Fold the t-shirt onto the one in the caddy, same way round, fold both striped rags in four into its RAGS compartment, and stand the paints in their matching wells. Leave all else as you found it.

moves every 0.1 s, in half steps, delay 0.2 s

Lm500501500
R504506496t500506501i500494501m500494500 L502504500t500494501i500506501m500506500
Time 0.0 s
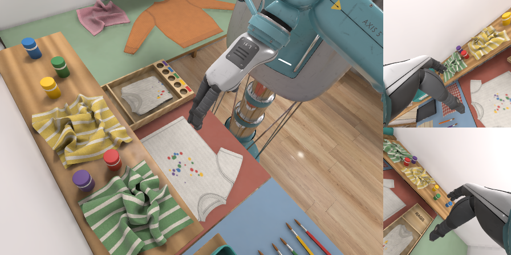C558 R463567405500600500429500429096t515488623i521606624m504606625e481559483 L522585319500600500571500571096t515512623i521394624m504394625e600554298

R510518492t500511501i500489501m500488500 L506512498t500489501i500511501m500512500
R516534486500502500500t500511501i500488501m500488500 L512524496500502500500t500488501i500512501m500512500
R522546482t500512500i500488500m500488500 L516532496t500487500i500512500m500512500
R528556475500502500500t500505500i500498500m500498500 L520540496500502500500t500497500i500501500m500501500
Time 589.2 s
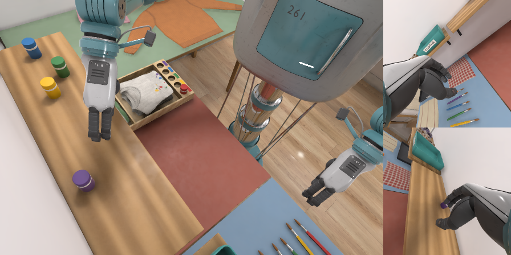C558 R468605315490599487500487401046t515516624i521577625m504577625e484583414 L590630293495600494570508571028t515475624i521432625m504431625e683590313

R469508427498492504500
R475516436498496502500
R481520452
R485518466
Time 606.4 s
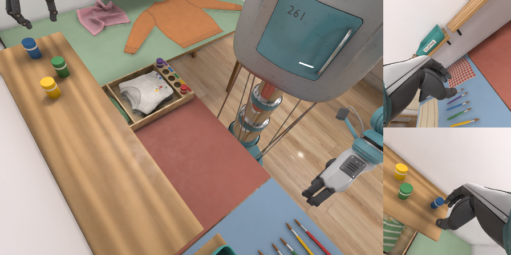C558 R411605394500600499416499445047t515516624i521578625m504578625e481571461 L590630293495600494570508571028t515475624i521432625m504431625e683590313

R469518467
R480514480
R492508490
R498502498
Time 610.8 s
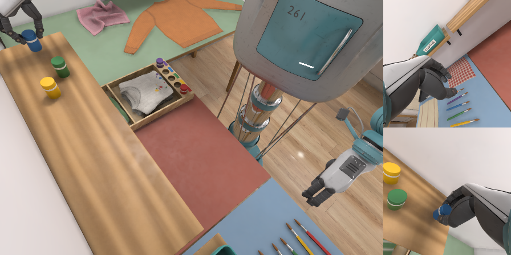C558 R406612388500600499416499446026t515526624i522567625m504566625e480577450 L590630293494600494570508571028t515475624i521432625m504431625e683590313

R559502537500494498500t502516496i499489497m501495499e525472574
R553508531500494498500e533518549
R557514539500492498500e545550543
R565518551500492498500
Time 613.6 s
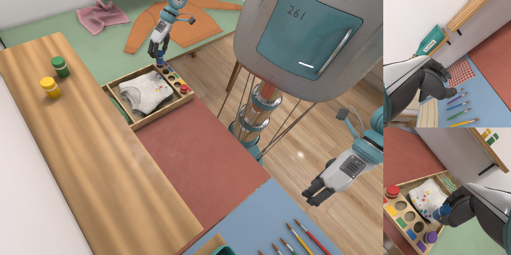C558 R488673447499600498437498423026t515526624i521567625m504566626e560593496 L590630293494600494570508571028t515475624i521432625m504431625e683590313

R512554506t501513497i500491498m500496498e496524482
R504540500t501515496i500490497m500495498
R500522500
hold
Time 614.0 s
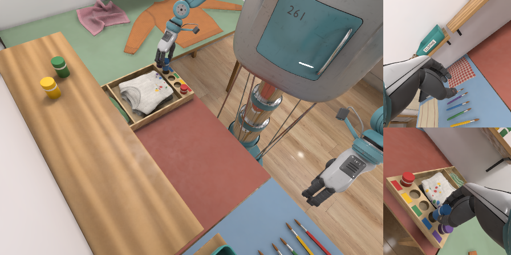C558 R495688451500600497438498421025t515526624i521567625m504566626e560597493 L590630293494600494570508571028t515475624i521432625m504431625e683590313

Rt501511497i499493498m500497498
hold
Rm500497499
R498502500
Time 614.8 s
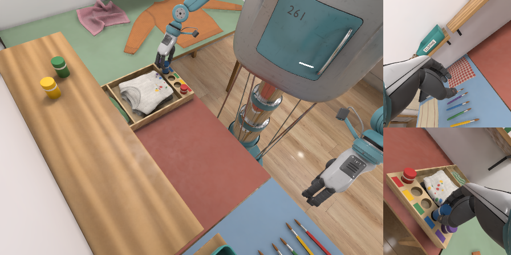C558 R495691451500600498439498421026t515526624i521567625m504566625e559599491 L590630293494600494570508571028t515475624i521432625m504431625e683590313

R500510500
R500498500t500513497i500491498m501496499
hold
hold
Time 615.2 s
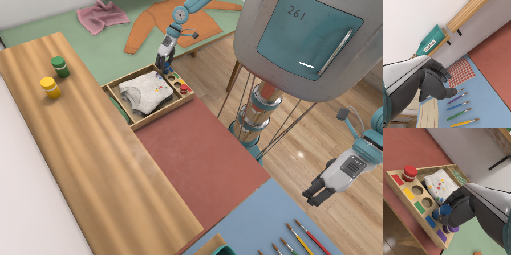C558 R495693451499600498439498421026t515526624i521567625m504566625e559600490 L590630293494600494570508571028t515475624i521432625m504431625e683590313

hold
hold
hold
Rt501511498i499493498
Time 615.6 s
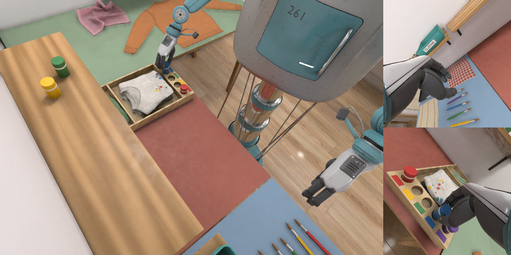C558 R495692451499600498439498421025t515526624i521566625m504566625e560600491 L590630293494600494570508571028t515475624i521432625m504431625e683590313

R500500498
hold
R500504498
R500508500
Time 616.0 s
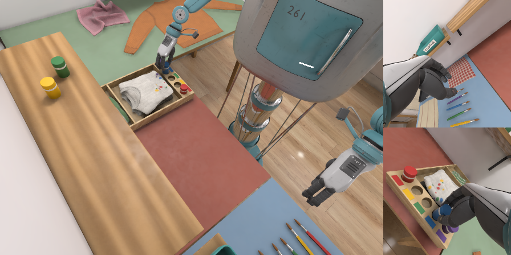C558 R495692451499600498439498421026t514525624i521566625m504566625e560600491 L590630293494600494570508571028t515475624i521432625m504431625e683590313

R500510500
R500510498
R500510498
R500508500
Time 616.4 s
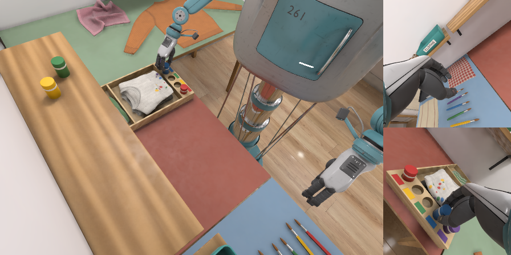C558 R495694451499600498439498421026t514525624i521566625m504565625e559600490 L590630293494600494570508571028t515475624i521432625m504431625e683590313

R500508500
R500508500t502512497
R500510500
R500508500
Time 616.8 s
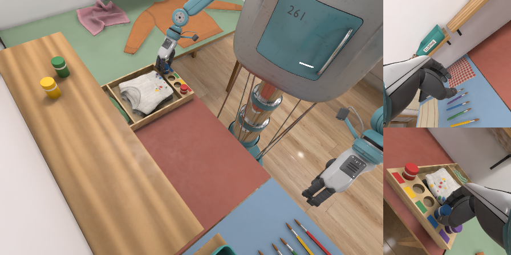C558 R495696451499600498439498421026t515525624i521566625m504565625e559602489 L590630293494600494570508571028t515475624i521432625m504431625e683590313

R500500500t501513497i499492498
hold
hold
hold
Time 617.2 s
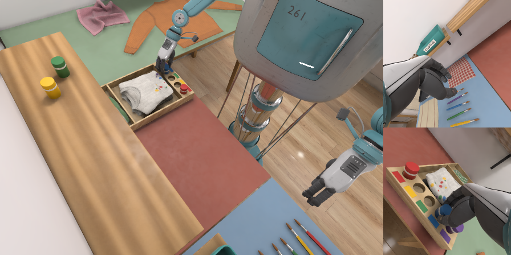C558 R495696451499600498439498421025t515525624i521566625m504565625e559602489 L590630293494600494570508571028t515475624i521432625m504431625e683590313

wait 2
Rt501511498i500493498m500497499
Rt500504499i500497499m500499499
Rt500499500i500501500m500501500
Rt500499500i500501500m500501500
Rt500498500i500502500m500502500
Rt500498500i500502500m500503500
Rt500495500i500506500m500506500
Rt500492500i500509500m500510500
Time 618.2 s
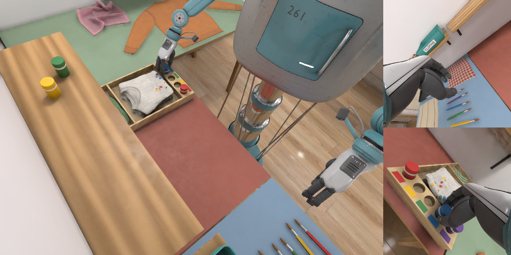C558 R495697451499600498439498421030t515523624i521569625m504567625e559602489 L590630293494600494570508571028t515475624i521432625m504431625e683590313

Rt500494500
hold
hold
hold
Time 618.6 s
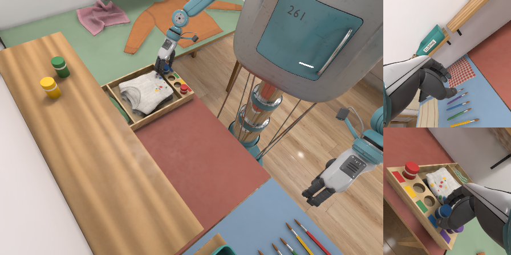C558 R495697451499600498439498421046t515516624i521577625m504577625e559602488 L590630293494600494570508571028t515475624i521432625m504431625e683590313

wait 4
R500486500
R500468500
R498450500
R494438496
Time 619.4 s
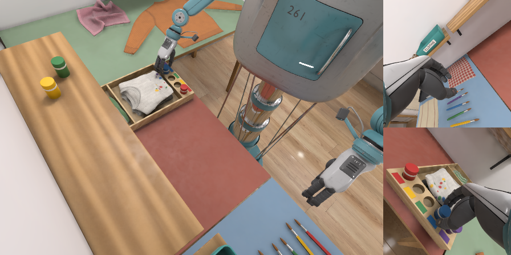C558 R495695451499600498439498421047t515516624i521578625m504578625e559601489 L590630293494600494570508571028t515475624i521432625m504431625e683590313

R488428490
R480424482
R473426473500502500500
R469430465500504500500
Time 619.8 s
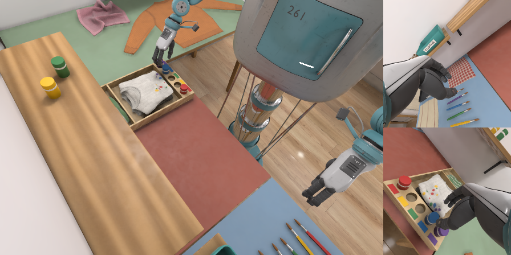C558 R493681449499600498439498421047t515516624i521578625m504578625e560595495 L590630293494600494570508571028t515475624i521432625m504431625e683590313

R465432459500506500500
R461434457
R459436455500504498500
R459436455e466522489
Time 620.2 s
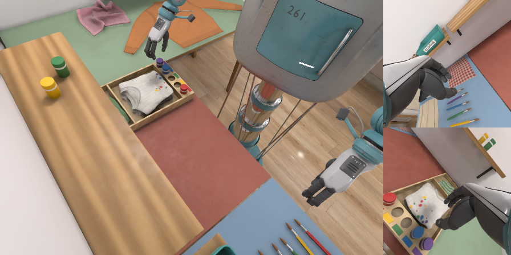C558 R486666441499600498436498423047t515516624i521578625m504578625e559593496 L590630293494600494570508571028t515475624i521432625m504431625e683590313

R461434457500504500500e462520487
R463434457
R465434455500502500500
R465434455500504500500
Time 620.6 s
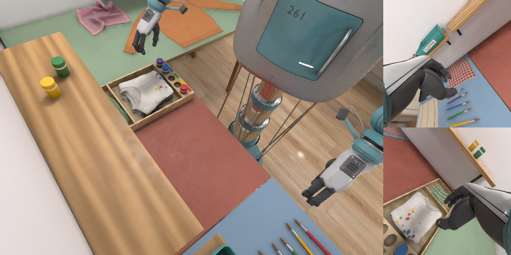C558 R478651432500600499434499425047t515516624i521578625m504578625e552597494 L590630293494600494570508571028t515475624i521432625m504431625e683590313

R465434455
R465434455498502500500
R465436455500502500500
R465438453500502500500
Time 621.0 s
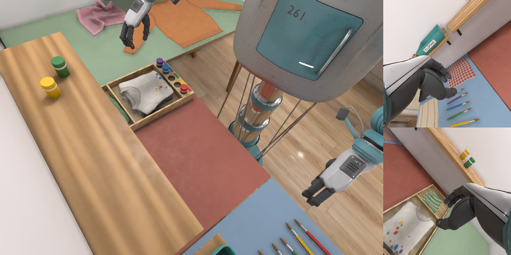C558 R470637422499600499433499426047t515516624i521578625m504578625e539599491 L590630293495600494570508571028t515475624i521432625m504431625e683590313

R463440451500502500500
R461444449500504500500
R459446447500504500500
R459446447500504500500
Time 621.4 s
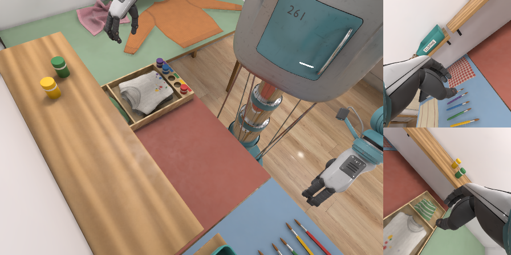C558 R462624412500600499431499427047t515516624i521578625m504578625e522598487 L590630293495600494570508571028t515475624i521432625m504431625e683590313

R457446445500504500500
R455448443500504500500
R453456441500504500500
R451466439498504500500
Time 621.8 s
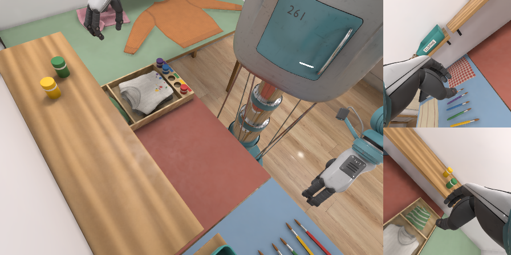C558 R453613400500600499429499430047t515516624i521578625m504578625e504592479 L590630293495600494570508571028t515475624i521432625m504431625e683590313

R447476437498504500500
R447486437500506500500
R443492437500508500500
R443498437500506502500
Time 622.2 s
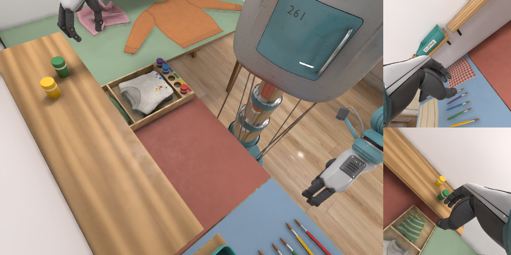C558 R442606387500600500427500432047t515516624i521578625m504578625e489580470 L590630293495600494570508571028t515475624i521432625m504431625e683590313

R449506439498504502500
R459514445
R469520459
R477520470
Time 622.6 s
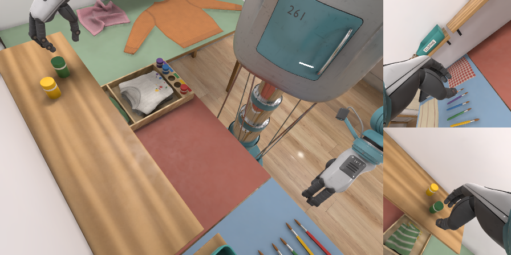C558 R431606375500600500423500436047t515516624i521578625m504578625e481579454 L590630293495600494570508571028t515475624i521432625m504431625e683590313

R490514484
hold
hold
R500500500
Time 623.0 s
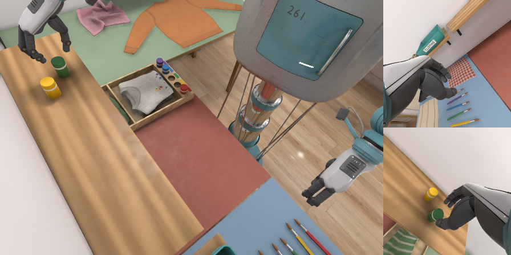C558 R427609370500600500424500435047t515516624i521578625m504578625e481581446 L590630293494600494570508571028t515475624i521432625m504431625e683590313

hold
R500504500
R500510500
R500520500
R500528500
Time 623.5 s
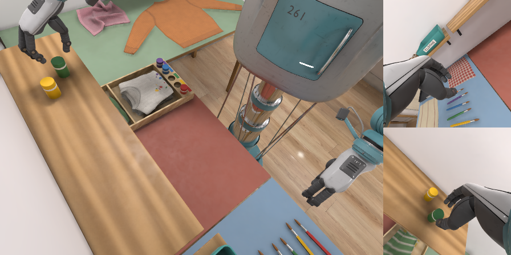C558 R427609370500600499424499435047t515516624i521578625m504578625e481582446 L590630293494600494570508571028t515475624i521432625m504431625e683590313

R500532500502500500500
R500530500
R500522500
R500514500
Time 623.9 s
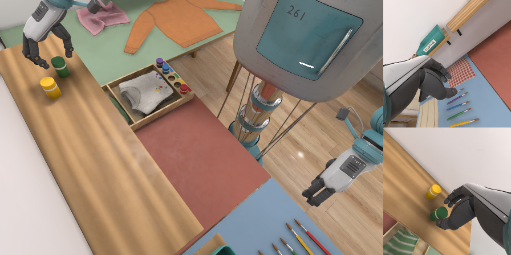C558 R427615370500600500424500435047t515516624i521578625m504578625e482583446 L590630293494600494570508571028t515475624i521432625m504431625e683590313

R502508500
hold
hold
hold
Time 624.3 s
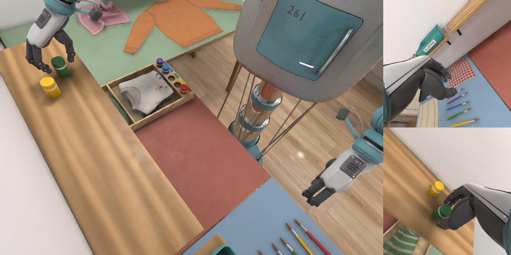C558 R427618370500600500424500435047t515516624i521578625m504578625e482585446 L590630293494600494570508571028t515475624i521432625m504431625e683590313

Rt500506500i500495500m500495500
hold
Rt500506500i500495500m500495500
Rt500504500i500495500m500495500
Rt500504500i500495500m500495500
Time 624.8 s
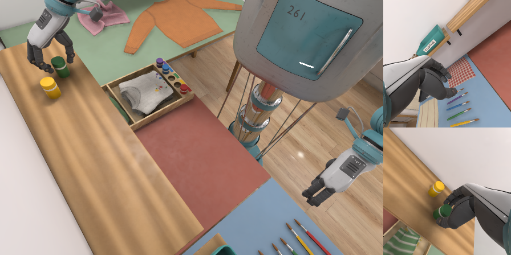C558 R427618370500600500424500435038t515521624i521574625m504574625e482585446 L590630293494600494570508571028t515475624i521432625m504431625e683590313

Rt500504500i500495500m500495500
Rt500504500i500495500m500495500
Rt500501500i500495500m500495500
Rt500502500i500499500m500499500
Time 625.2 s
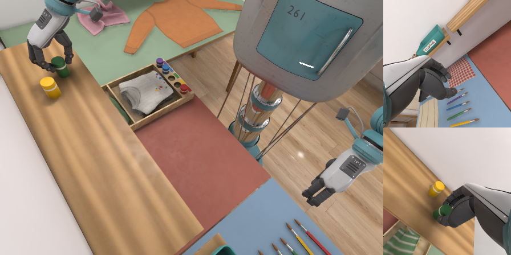C558 R427618370500600500424500435029t515525624i521568625m504568625e482585446 L590630293494600494570508571028t515475624i521432625m504431625e683590313

Rt501509498i500496499m500499499
Rt501516496i500493497m500497498
Rt501517495i500491497m500496498
Rt501516496i499489497m500494498
hold
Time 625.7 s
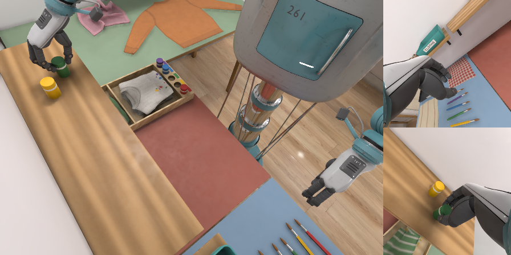C558 R427618370500600500424500435026t515526624i521567625m504567625e482585446 L590630293494600494570508571028t515475624i521432625m504431625e683590313

hold
hold
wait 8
R500486500
R502470502
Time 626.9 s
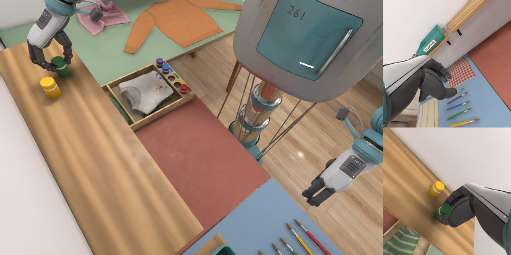C558 R427618370500600500424500435025t515527624i521567625m504566625e482585446 L590630293494600494570508571028t515475624i521432625m504431625e683590313

R514464516500498500500
R533466531500496500500
R549478551500494500500
R559492563498494500500
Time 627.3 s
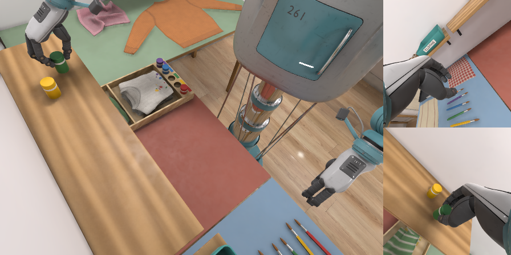C558 R428614371500600500424500435025t515527624i521567625m504566625e482583448 L590630293494600494570508571028t515475624i521432625m504431625e683590313

R563506565498494498500e526474593
R563516561500492498500e536490581
R561524559500492498500e547516567
R559528559500494500500
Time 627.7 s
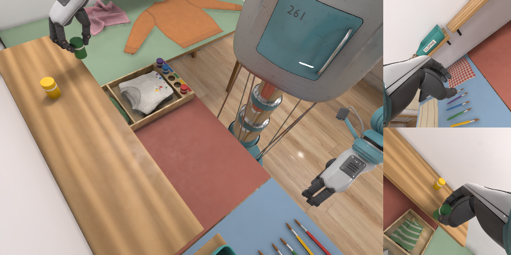C558 R440611383499600499427499432025t515527624i521567625m504566625e485577466 L590630293494600494570508571028t515475624i521432625m504431625e683590313

R555532557502496500500
R551538555502496500500
R547548551500496500500
R545556549500496500500
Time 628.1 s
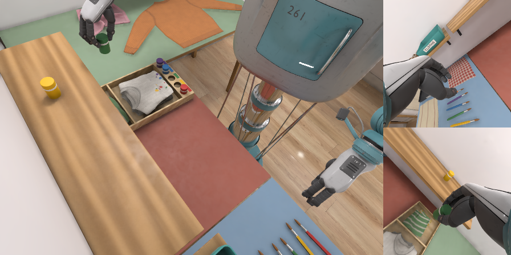C558 R452617395499600499430499428025t515527624i521566625m504566625e497584479 L590630293494600494570508571028t515475624i521432625m504431625e683590313

R545560547500496500500
R545564545500496498500
R545564545502496498500
R545564545502496500500
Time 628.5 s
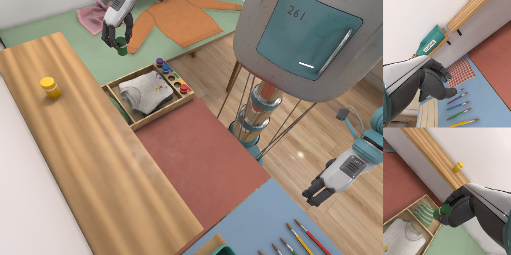C558 R462628406499600499433498426025t515527624i521566625m504566625e514592487 L590630293494600494570508571028t515475624i521432625m504431625e683590313

R545562545500494500500
R545560543
R545560543500496500500
R545562543500496500500
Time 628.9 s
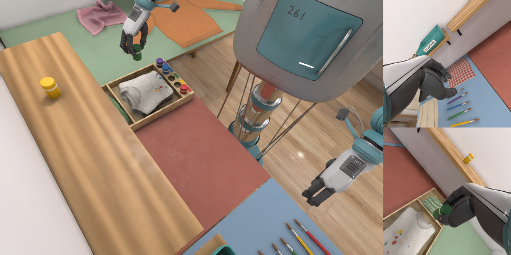C558 R472642416499600499435499424025t515527624i521566625m504566625e530594493 L590630293494600494570508571028t515475624i521432625m504431625e683590313

R545562543500496500500
R545562541500496500500
R545562541500494500500
R547562541
